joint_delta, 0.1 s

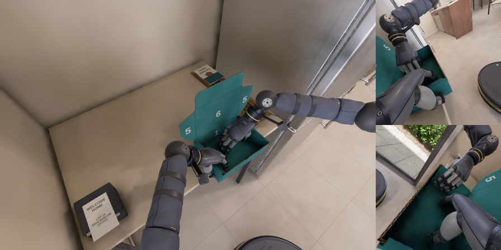R joints 61 34 -70 75 96 -63 -59, 572 -115 817, 3 0 -100, 5 100 0, 80, tips 15 1 125, 20 95 126, 4 97 125, -13 97 122, -27 97 106. L joints 69 24 -84 67 115 -67 -59, 530 39 825, -21 -4 -98, 6 100 -6, 36, tips 20 -38 122, 21 -88 125, 3 -90 127, -12 -90 122, -28 -99 105. Torso joints 671. Base. Camera 361 271 1474, 50 -35 -79, -59 -81 -2

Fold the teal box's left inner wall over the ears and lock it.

R490493492479494502485505t500497499i501502500m500500500r500500500l500502498 L501492501487503496497473t503473488i500510500m500514498r497514499l500499500 T499 B500500500
